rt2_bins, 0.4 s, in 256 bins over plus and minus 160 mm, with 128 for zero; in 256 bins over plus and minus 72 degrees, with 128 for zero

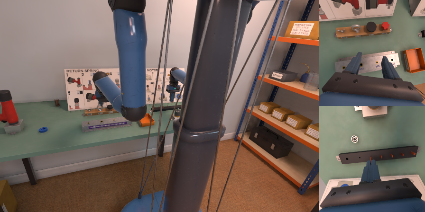R 565 -212 76, 0 1 -100, -12 99 1, 1. L 440 280 141, 48 -13 -87, -26 -96 0, 58. Base. Camera -538 319 603, 84 -33 -43, -33 -94 8

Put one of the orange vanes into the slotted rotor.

0 89 139 147 127 128 186 255 128 128 128 128 128 128 97 128 128 128
